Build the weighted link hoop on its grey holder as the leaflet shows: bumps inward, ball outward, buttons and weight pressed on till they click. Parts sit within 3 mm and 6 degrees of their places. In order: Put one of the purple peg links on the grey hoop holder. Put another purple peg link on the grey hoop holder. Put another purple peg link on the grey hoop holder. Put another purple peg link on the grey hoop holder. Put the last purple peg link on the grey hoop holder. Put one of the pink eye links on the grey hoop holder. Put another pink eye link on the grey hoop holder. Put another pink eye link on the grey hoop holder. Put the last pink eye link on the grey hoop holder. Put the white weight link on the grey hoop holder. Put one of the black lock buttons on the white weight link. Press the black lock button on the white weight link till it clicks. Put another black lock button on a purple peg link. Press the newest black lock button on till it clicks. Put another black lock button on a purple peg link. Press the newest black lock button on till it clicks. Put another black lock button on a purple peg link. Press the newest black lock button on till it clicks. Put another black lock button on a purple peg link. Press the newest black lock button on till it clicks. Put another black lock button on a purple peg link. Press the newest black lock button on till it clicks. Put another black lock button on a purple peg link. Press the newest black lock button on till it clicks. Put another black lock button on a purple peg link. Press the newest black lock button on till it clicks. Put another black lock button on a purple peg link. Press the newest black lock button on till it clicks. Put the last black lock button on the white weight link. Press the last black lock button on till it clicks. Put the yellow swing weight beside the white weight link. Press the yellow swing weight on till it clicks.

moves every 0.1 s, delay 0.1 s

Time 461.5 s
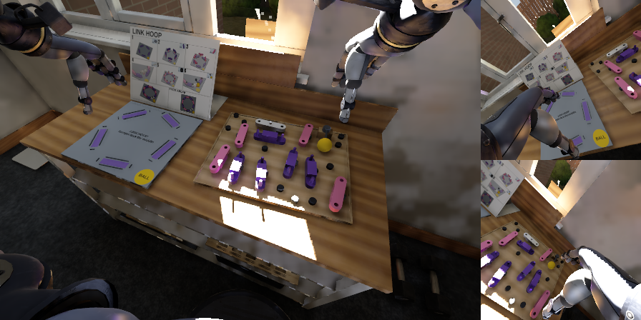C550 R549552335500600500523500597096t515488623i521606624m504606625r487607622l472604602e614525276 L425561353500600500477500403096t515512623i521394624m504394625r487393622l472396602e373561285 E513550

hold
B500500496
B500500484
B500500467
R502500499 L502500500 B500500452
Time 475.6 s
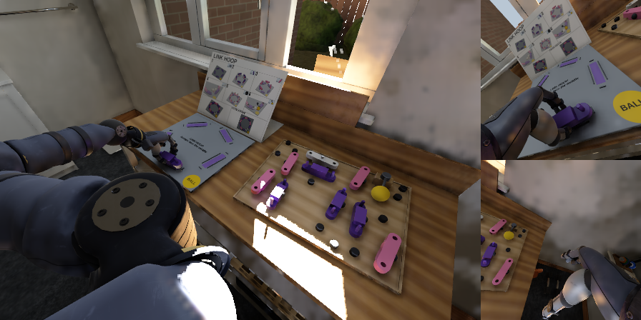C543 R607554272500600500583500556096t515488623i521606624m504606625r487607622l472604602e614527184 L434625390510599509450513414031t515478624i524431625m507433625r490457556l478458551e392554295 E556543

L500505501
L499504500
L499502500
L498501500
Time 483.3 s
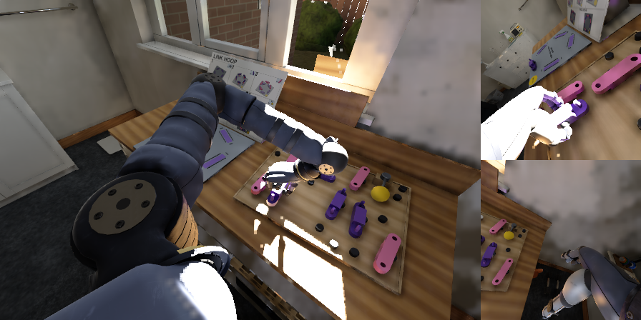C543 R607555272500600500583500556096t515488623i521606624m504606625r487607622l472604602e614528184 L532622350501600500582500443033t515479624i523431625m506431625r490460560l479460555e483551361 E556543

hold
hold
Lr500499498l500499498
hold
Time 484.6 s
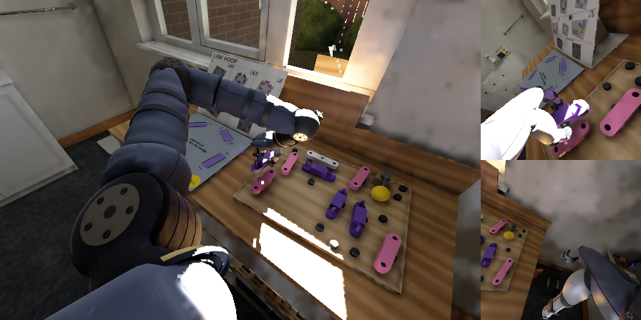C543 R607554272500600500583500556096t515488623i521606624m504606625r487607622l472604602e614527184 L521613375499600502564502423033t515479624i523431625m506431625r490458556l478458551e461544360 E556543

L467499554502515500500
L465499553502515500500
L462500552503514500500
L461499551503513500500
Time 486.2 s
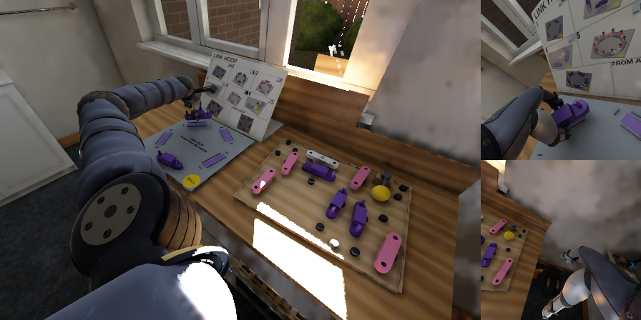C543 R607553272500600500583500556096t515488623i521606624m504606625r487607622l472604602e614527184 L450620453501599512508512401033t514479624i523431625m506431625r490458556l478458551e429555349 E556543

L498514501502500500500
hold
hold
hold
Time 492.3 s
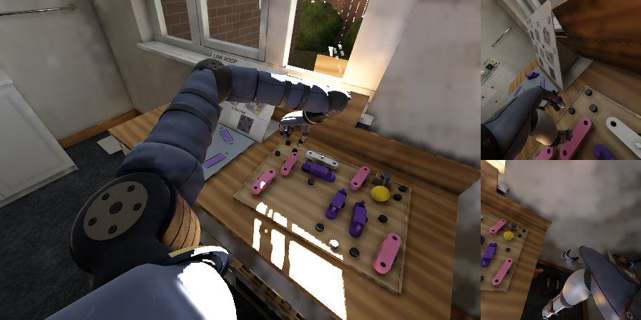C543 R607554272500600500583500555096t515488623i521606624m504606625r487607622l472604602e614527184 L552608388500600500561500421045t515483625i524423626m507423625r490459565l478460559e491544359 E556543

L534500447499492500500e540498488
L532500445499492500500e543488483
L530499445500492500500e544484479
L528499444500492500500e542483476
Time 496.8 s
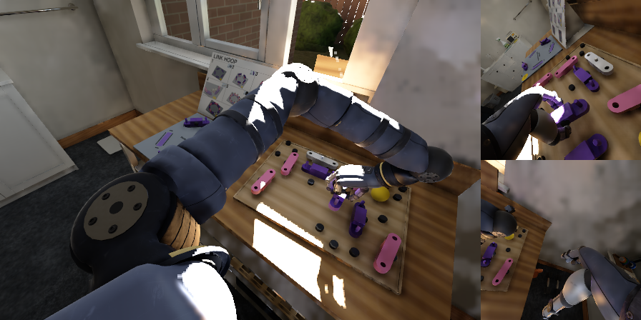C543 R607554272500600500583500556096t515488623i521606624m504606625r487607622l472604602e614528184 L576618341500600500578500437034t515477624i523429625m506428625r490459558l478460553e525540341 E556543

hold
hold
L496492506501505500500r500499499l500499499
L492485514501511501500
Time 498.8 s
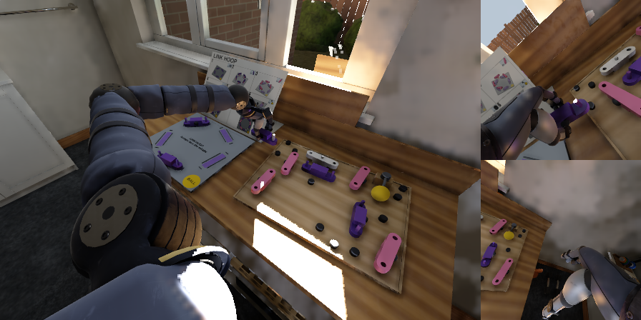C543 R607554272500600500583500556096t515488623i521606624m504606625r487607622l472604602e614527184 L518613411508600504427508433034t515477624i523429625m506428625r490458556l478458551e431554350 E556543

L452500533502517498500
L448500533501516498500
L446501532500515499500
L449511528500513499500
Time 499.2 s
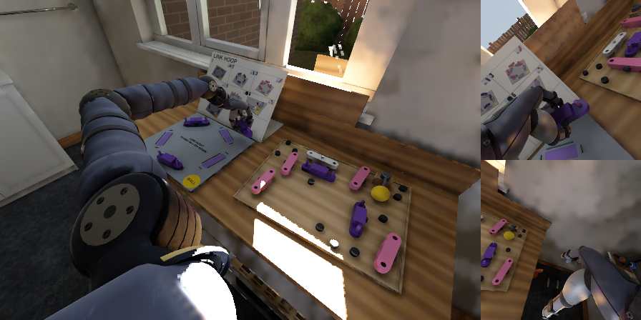C543 R607554272500600500583500556096t515488623i521606624m504606625r487607622l472604602e614527184 L499613424511599503415511449034t514477624i523429625m506428625r490457556l478458551e428555348 E556543

L455522523501510498500
L471527515502506498500
L488525507
L498516502
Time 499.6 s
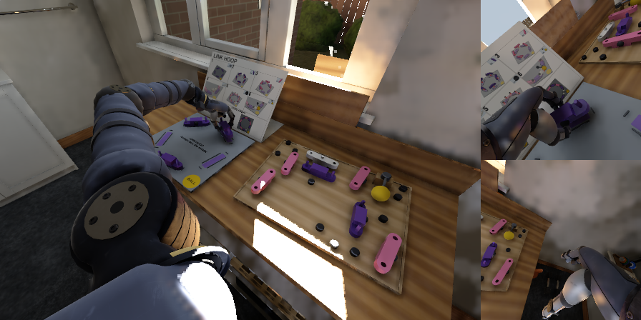C543 R607554272500600500583500555096t515488623i521606624m504606625r487607622l472604602e614527184 L484622432514599502409514460034t514477624i523429625m506428625r490457556l478458551e434554352 E556543

hold
hold
hold
hold
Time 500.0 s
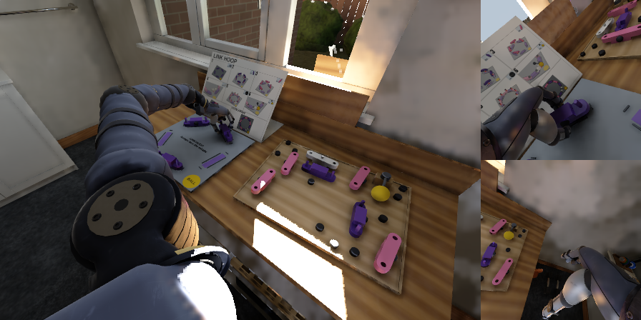C543 R607554272500600500583500555096t515488623i521606624m504606625r487607622l472604602e614527184 L484625433514599503409514460034t514477624i523429625m506428625r490457556l478458551e436555353 E556543

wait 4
L501500499500500499500
hold
hold
hold
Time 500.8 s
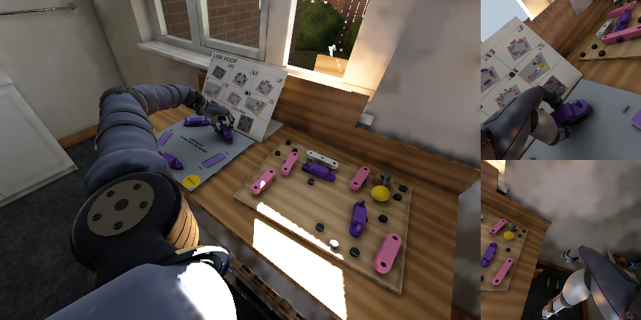C543 R607554272500600500583500556096t515488623i521606624m504606625r487607622l472604602e614527184 L484625433515599503410515460034t514477624i523429625m506428625r490457556l478458551e436555353 E556543

L500502500
L501504501
L501505501500500501500
L500504501
L499503500
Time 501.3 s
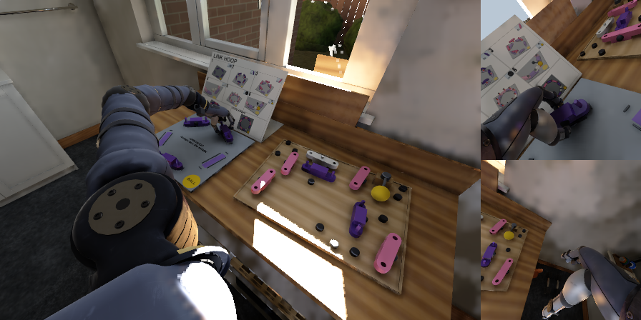C543 R607554272500600500583500556096t515488623i521606624m504606625r487607622l472604602e614527184 L484627433514599503409514460034t514477624i523429625m506428625r490457556l478458551e437555353 E556543

L498501501
L497500502499500501500
Re500499500 L498499502499500502500e501504500
L500500501499500506500
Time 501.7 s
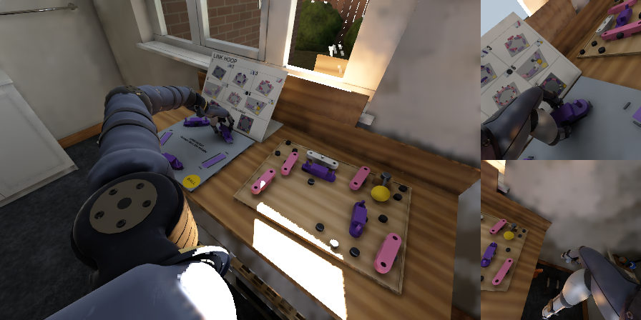C543 R607554272500600500583500556096t515488623i521606624m504606625r487607622l472604602e614527184 L483627434513599502409513460034t514477624i523429625m506428625r490457556l478458551e439556354 E556543

L501501500499500509500
L503501501499500508500
L502502501499500507500
L501501500
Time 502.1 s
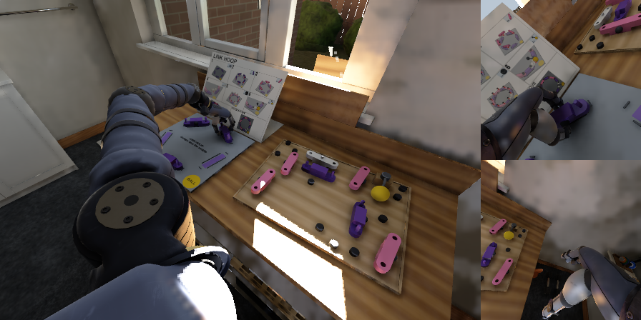C543 R607554272500600500583500555096t515488623i521606624m504606625r487607622l472604602e614527184 L484628434504600500408503460034t514477624i523429625m506428625r490457556l478458551e440556354 E556543

L501500500
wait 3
Lt500493499i500504500m500504499
L500499499t500499500i500500501m500501500
L500498499t500501500i500499500m500498500
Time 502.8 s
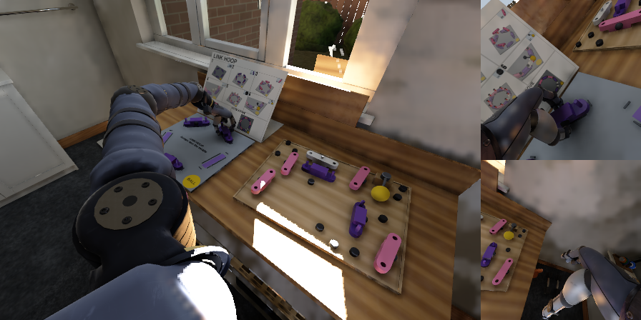C543 R607554272500600500583500556096t515488623i521606624m504606625r487607622l472604602e614527184 L484628434500600500408500460034t515477624i523429625m506428625r490457556l478458551e440556355 E556543

L500496500t500503500i500497500m500497500
L500490500t500504500i500496500m500496500
L502482499t500508500i500493500m500493500r500501502l500501501
L510474493500499500500t500512500i500489500m500490500r500500504l501502505
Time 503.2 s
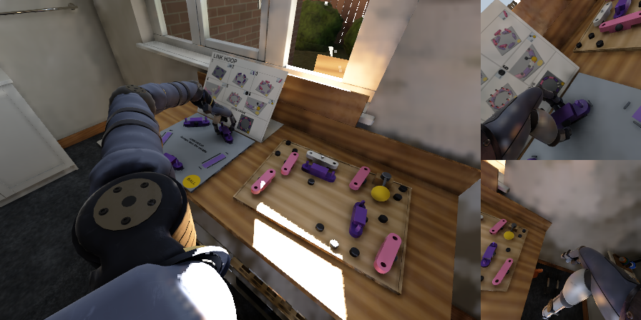C543 R607554272500600500583500556096t515488623i521606624m504606625r487607622l472604602e614527184 L484625434500600500408500460042t514481625i524424626m506424626r490457556l478458551e439555354 E556543

L520470486r500501504l500501503
L535479477500497500500t501505500l501502503
L548491470500496500500r501503504l501502503
L554498466500495500500
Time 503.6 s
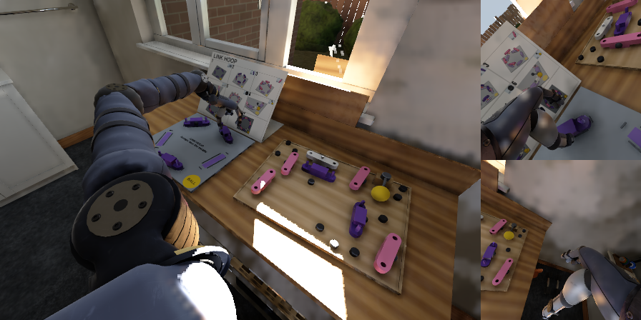C543 R607554272500600500583500556096t515488623i521606624m504606625r487607622l472604602e614527184 L492616428500600500409500458062t514492625i524415626m506415626r490458560l478460555e434554352 E556543

L555499465500494500500r500501504
L555500464499492500500l500500501
L555500464499492499500
L554500465500491499500l500499501
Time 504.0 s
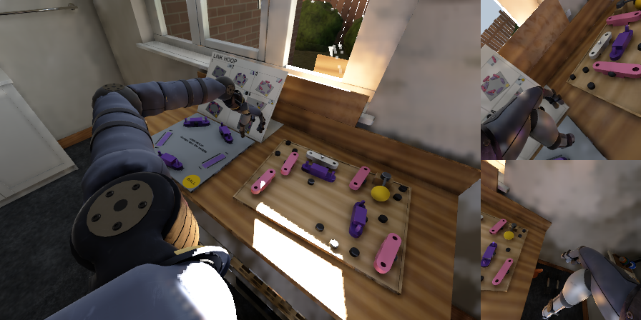C543 R607554272500600500583500555096t515488623i521606624m504606625r487607622l472604602e614527184 L518615411499600500414499448062t515492625i524415626m506415626r490460565l479462558e436553353 E556543

L554500465500490500500r500500501e526495511
Re500499499 L554500465500489500500l500499501e533492513
L554499465500488500500
L554499465500487500500
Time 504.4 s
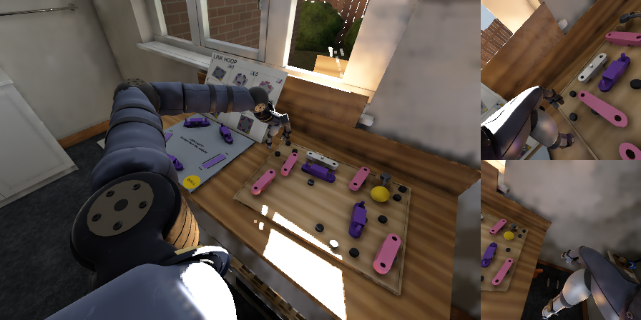C543 R607554272500600500583500555096t515488623i521606624m504606625r487607622l472604602e614527184 L538616398500600500421500438062t515492625i524414626m506415626r490460566l478461559e445552357 E556543

L554500465500486500500
L554503465500485499500e556494508
L551505467500485499500
L537509476500489500500
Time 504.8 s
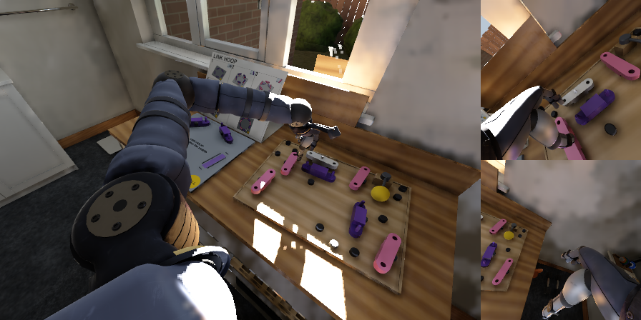C543 R607554272500600500583500555096t515488623i521606624m504606625r487607622l472604602e614527184 L564616381500600500437500422062t515492625i524414626m506415626r490460566l478461559e473549361 E556543

L521514486500493500500
L508511495
hold
hold
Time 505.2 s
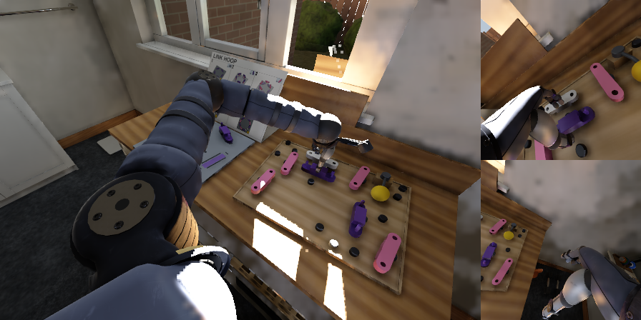C543 R607554272500600500583500556096t515488623i521606624m504606625r487607622l472604602e614527184 L572620376500600500444500417062t515492625i524414626m506415626r490460566l478461559e480550361 E556543

hold
hold
hold
hold
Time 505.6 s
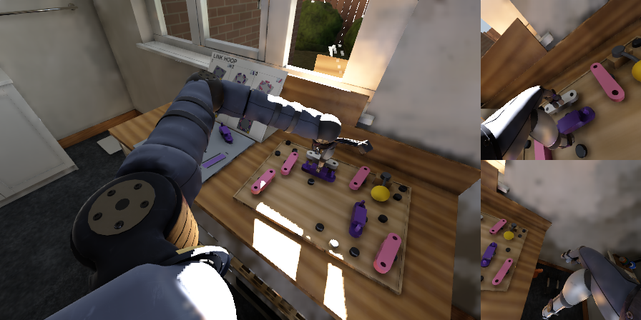C543 R607554272500600500583500556096t515488623i521606624m504606625r487607622l472604602e614527184 L572620376500600500444500417062t515492625i524414626m506415626r490460566l478461559e480550361 E556543

hold
L500509500t500496500i500502500m500504500
L499518500499500500500i500503500m500505500
L499520499t500496500m500505500
L499514500t500496500i500504500m500505500
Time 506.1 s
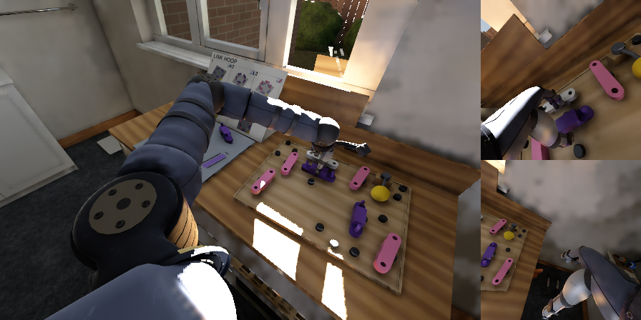C543 R607554272500600500583500555096t515488623i521606624m504606625r487607622l472604602e614527184 L572624376500600500444500417057t515489625i524416626m506418626r490460566l478461559e481552361 E556543

L500508500t500496500i500504500m500505500
L500504500t500496500i500504500m500505500
Lt500496500i500506500m500505500
Lt499496500i500506500m500505500
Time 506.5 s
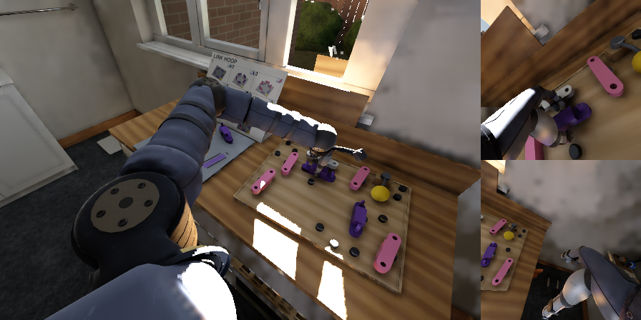C543 R607554272500600500583500555096t515488623i521606624m504606625r487607622l472604602e614527185 L572628376500600500444500417046t516484625i524421626m506425625r490460566l478461559e481554361 E556543

L500500500t499496500i500507500m500505500
Lt500496500i500507500m500505500
Lt500495500i500507500m500505500
Lt500499500i500507500m500501500
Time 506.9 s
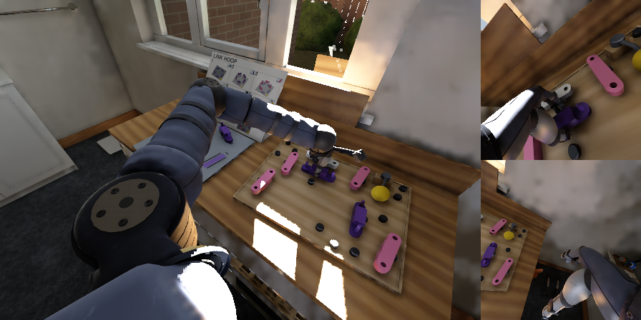C543 R607554272500600500583500556096t515488623i521606624m504606625r487607622l472604602e614527184 L572628376500600499444499417036t515480625i524429626m506430626r490460566l478461559e481554361 E556543

Lt500496499i500503499m500502499
Lt501490498i499504498m500504498r500499498l501500499
Lt501484497i499506498m500506498r500500497l501500497
L500499500t501488498i499505499m500504499r500500497
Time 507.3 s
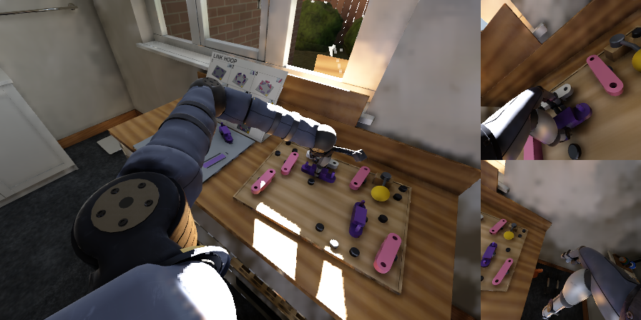C543 R607554272500600500583500556096t515488623i521606624m504606625r487607622l472604602e614527184 L572628376500600499444499417033t515480624i524432625m506432625r490460565l479461559e481554361 E556543

L500494500i499506499r500500497l501500497
L500486500m500505498r500500497
L500475500r500500497l500500498e495487500
L500468499r500500497l500500498
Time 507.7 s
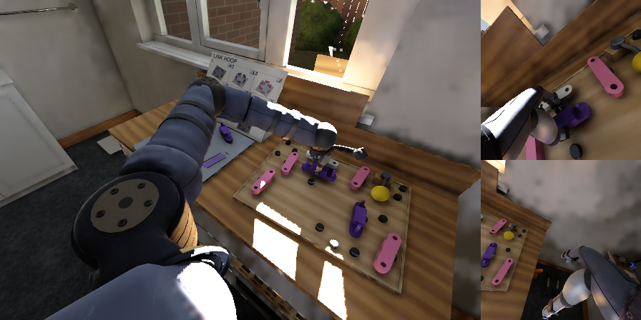C543 R607554272500600500583500556096t515488623i521606624m504606625r487607622l472604602e614527184 L572626376500600499444499417032t515479624i524432626m506432625r490460562l479461555e481553361 E556543

L500477499t501488497l500500498
Li499507498r500499497l500499498
Ll500499498
L500500501m500506498
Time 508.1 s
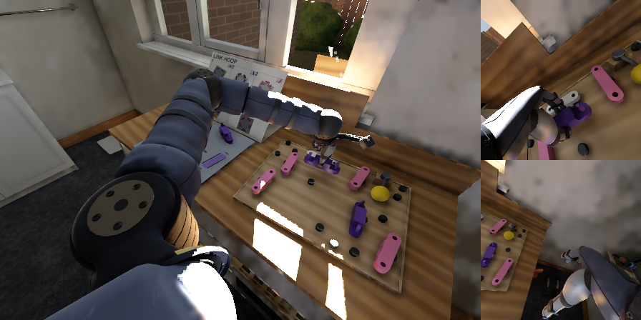C543 R607554272500600500583500556096t515488623i521606624m504606625r487607622l472604602e614527184 L572617376500600500444500417032t515479624i524432626m506432625r490460558l479460553e479549361 E556543

Lt501487498r500499499l500499499
Lt501486498
Lr499499499l500499499
hold
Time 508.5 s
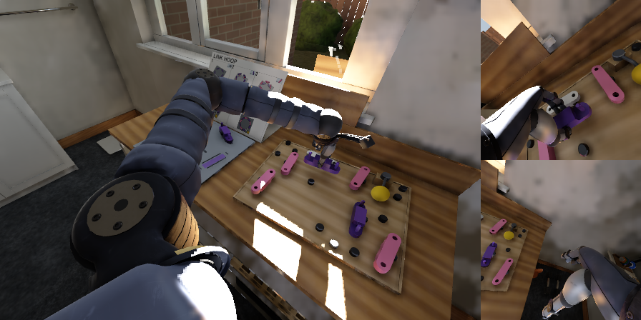C543 R607554272500600500583500556096t515488623i521606624m504606625r487607622l472604602e614527184 L572617376500600499444499417032t515479624i524432625m506432625r490458557l478459551e479549361 E556543

Lt501486497i499507498r499498499
Lt501485497i499508498
L496495500501499500500
L488487501501496499500
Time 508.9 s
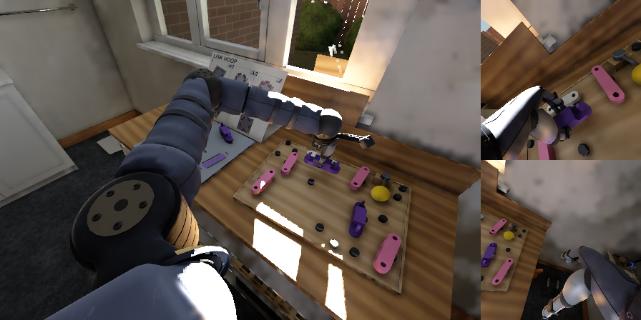C543 R607554272500600500583500555096t515488623i521606624m504606625r487607622l472604602e614527184 L571617376500600500445500417032t515479624i524432625m506432625r489457556l478458551e479549361 E556543

L473485504501490498500
L453490508502482498500
L439496511502477499500
L435499511501476499500
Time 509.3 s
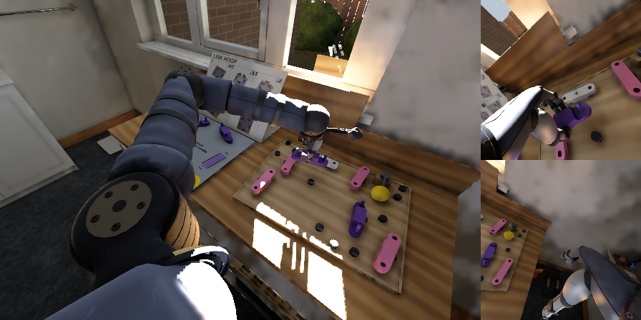C543 R607554272500600500583500556096t515488623i521606624m504606625r487607622l472604602e614527184 L554612379502600503465503406032t515479624i524432625m506432625r489457556l478458551e464549361 E556543

L436500511501476500500e457501492
L436500510502475500500
L436499511502475500500
L435501511502475501500
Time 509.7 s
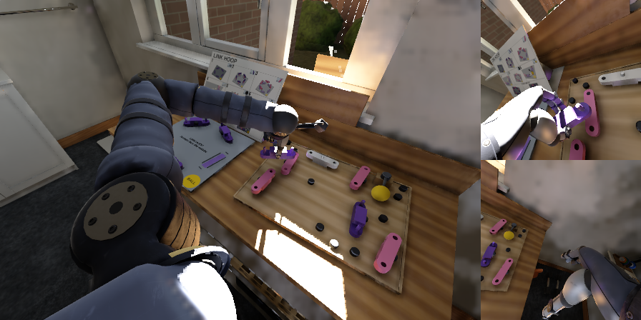C543 R607554272500600500583500556096t515488623i521606624m504606625r487607622l472604602e614527184 L527612384503600506501506400032t515479624i524432625m506432625r489457556l478458551e445551357 E556543

L435501511502476501500
L436500511502476501500
L436500511502475501500
L436500511502475501500
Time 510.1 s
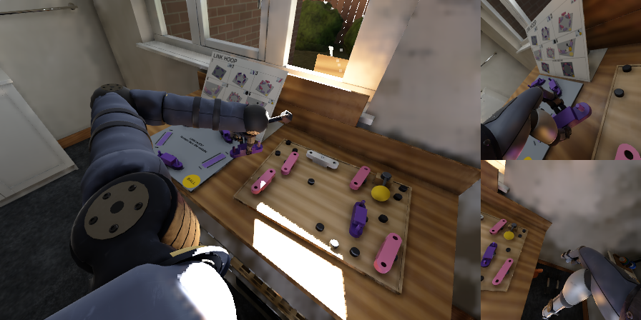C543 R607554272500600500583500556096t515488623i521606624m504606625r487607622l472604602e614527184 L499612389499600509536509407032t515479624i524432625m506432625r489457556l478458551e429554349 E556543

L440507511502477501500
L446518510502479501500
L460526507502484501500
L480527503502492502500
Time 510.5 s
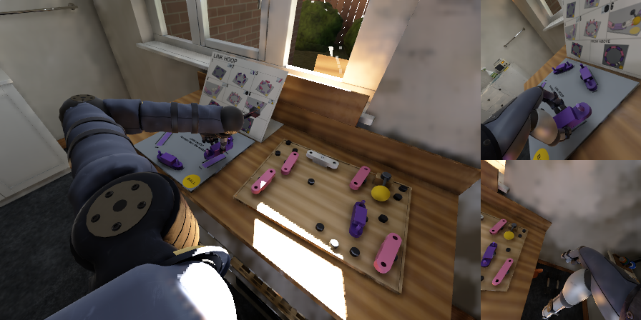C543 R607554272500600500583500556096t515488623i521606624m504606625r487607622l472604602e614527184 L478617393496599511560511421032t515479624i524432625m506432625r489457556l478458551e421555343 E556543

L494520500
L500509500
hold
Lt502485496
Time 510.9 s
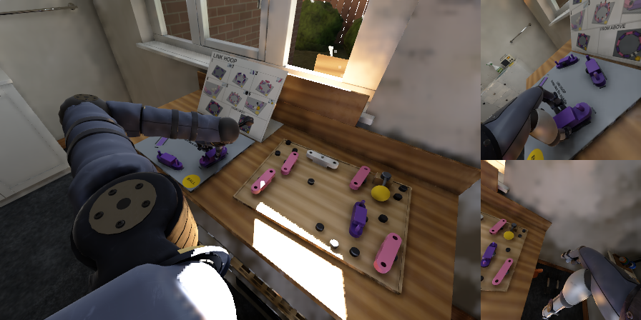C543 R607554272500600500583500555096t515488623i521606624m504606625r487607622l472604602e614527184 L475624394494599512563514423032t515479624i524432625m506432625r489457556l478458551e421555343 E556543

L500500499
hold
hold
hold
L500502500
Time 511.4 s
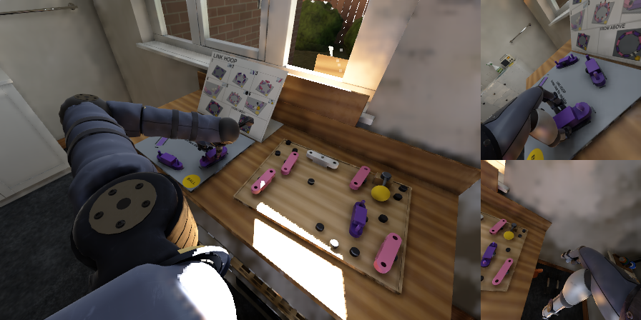C543 R607554272500600500583500556096t515488623i521606624m504606625r487607622l472604602e614527184 L475624393494599512563514423031t515479624i524432625m506432625r489457556l478458551e421555343 E556543

L501505500501499500500
L501506500
L501505500
L500503499
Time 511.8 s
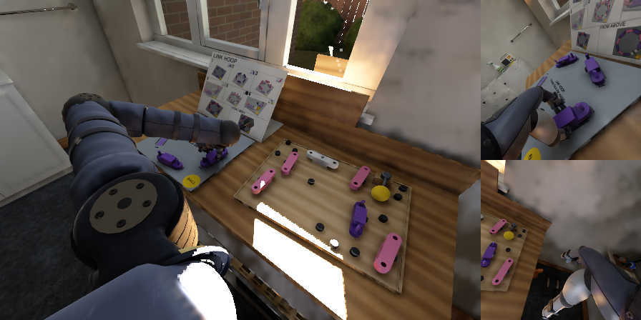C543 R607554272500600500583500556096t515488623i521606624m504606625r487607622l472604602e614527184 L475626393494599513564514424031t515479624i524432625m506432625r489457556l478458551e422555344 E556543

L499501497
L499500496499500499500
L499500497498500498500
L499500499494500497500
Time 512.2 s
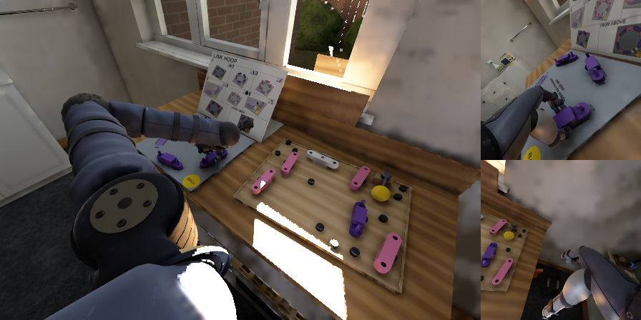C543 R607554272500600500583500556096t515488623i521606624m504606625r487607622l472604602e614527184 L475627392495599512564513424031t515478624i524431625m506432625r489457556l478458551e421555343 E556543

L499501501491500496500
L499502502492500496500
L499502501494500497500
L500501501
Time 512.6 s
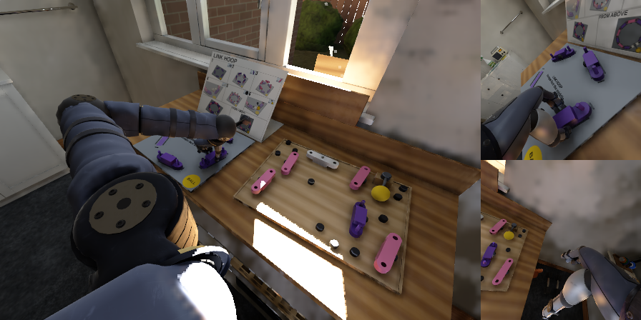C543 R607554272500600500583500556096t515488623i521606624m504606625r487607622l472604602e614527184 L475627393500600502564501423031t515478624i524431626m506432625r489457556l478458551e420555342 E556543

L500500501498500499500
hold
hold
hold
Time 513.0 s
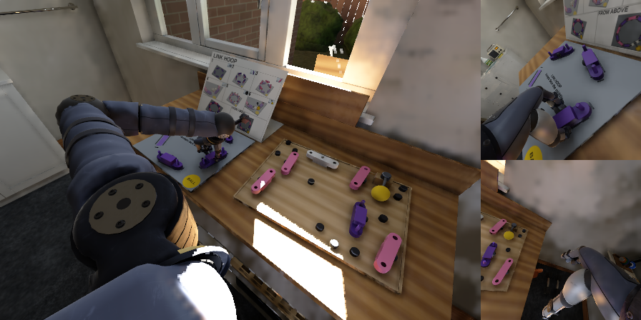C543 R607554272500600500583500556096t515488623i521606624m504606625r487607622l472604602e614527184 L475627393501600500564499423031t515478624i524431626m506432625r489457556l478458551e420555342 E556543

Lt501493499i499505499m500503499
L501499500t501500500i500500501m500501500
L501497500t500501500i500498500m500499500
L500495500t500502500i500497500m500497500
L500490499t500503500i500496500m500496500
L502484499t500508500i500491500m500491500r500501502l500501501
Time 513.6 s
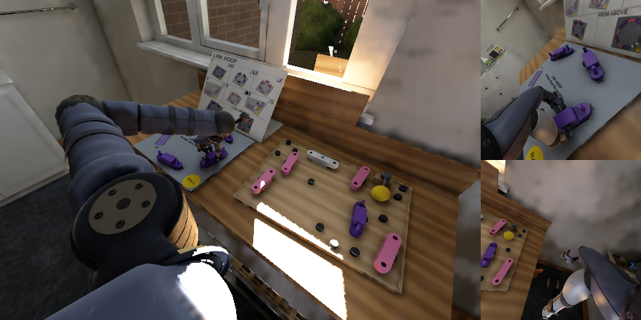C543 R607554272500600500583500556096t515488623i521606624m504606625r487607622l472604602e614527184 L475625393501600500564499423038t515481624i524428626m506428625r489457556l478458551e419555342 E556543

L512476497t500512500i500487499m500486500r501504504l501503503
L525473494500498500500t500509500i499490499r500501505l500501504
L543480490500497500500r500501503l501501503
L556492486500496501500r500499504l501500505
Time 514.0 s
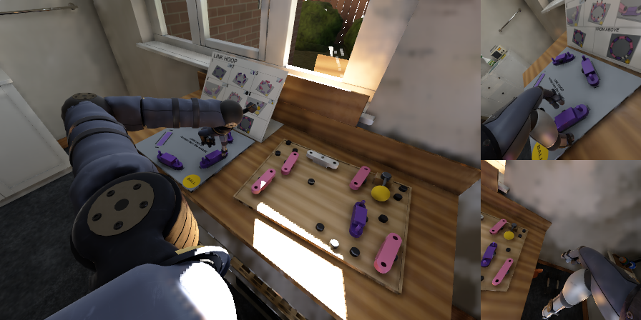C543 R607554272500600500583500555096t515488623i521606624m504606625r487607622l472604602e614527184 L485616391501600500566499425061t515491624i524415625m506415625r490459561l478460555e426554347 E556543

Re500499500 L562499483500495501500e558489533
L562500481500495500500r500499503l500500504e562487528
L561498479500495500500r500500502l500500502
L559500475499495500500
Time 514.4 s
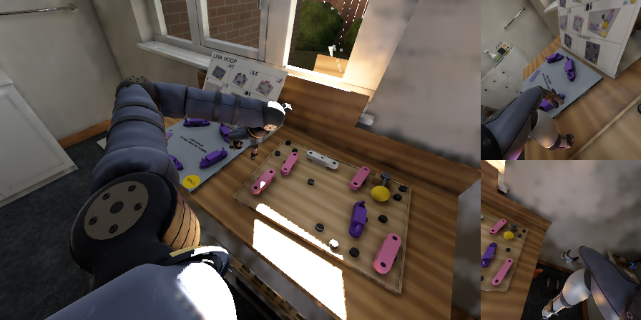C543 R607554272500600500583500555096t515488623i521606624m504606625r487607622l472604602e614527184 L508616384500600501571500429062t515492624i524415625m506415625r490458564l479461559e444551356 E556543

L559500473499495500500r500501501
L558501472500495500500e565495505
L557501470500495500500r500501501
L556499468500495499500e565491494
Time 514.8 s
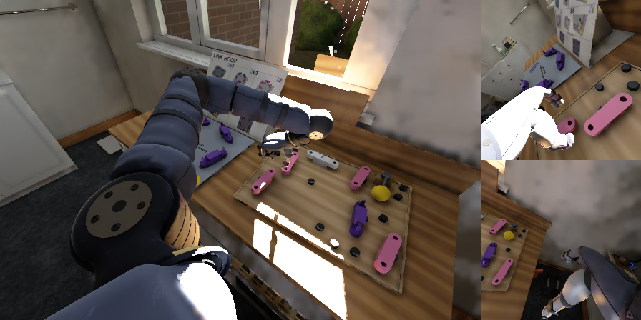C543 R607553272500600500583500556096t515488623i521606624m504606625r487607622l472604602e614526184 L533615372499600501576501435062t515492624i524415625m506415625r490459566l479461560e472548361 E556543

L555499465499495499500e564482488
L553500464499495500500e565479481
L552500462500495500500e560487477
L551499461500495499500e557492473
